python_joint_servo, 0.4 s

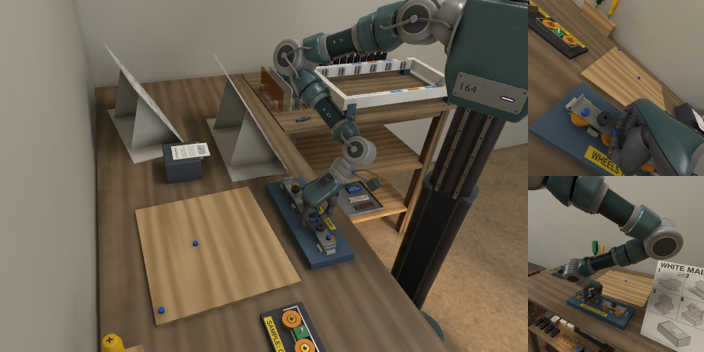R joints 14 65 -79 129 -11 -80 115, 284 -231 42, -1 0 -100, 87 -49 -1, 3, tips 18 34 106, 18 58 108, 6 45 64, -10 42 57, -22 41 52. Torso joints 883. Base. Camera 968 119 754, -63 -49 -60, -64 77 4
arm.servo_j([0.240, 1.138, -1.386, 2.247, -0.186, -1.396, 2.002])
arm.gripper.move(0.003)
arm.move_thumb(0.018, 0.034, 0.106)
arm.move_index(0.018, 0.058, 0.108)
arm.move_middle(0.006, 0.045, 0.064)
arm.move_ring(-0.010, 0.042, 0.057)
arm.move_little(-0.022, 0.041, 0.052)
torso.move(0.883)
base.move(0.000, 0.000, 0.000)

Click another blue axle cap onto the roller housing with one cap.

arm.gripper.move(0.008)
arm.move_thumb(0.018, 0.029, 0.107)
arm.move_index(0.018, 0.062, 0.108)
arm.move_ring(-0.011, 0.042, 0.057)
arm.move_little(-0.021, 0.040, 0.052)
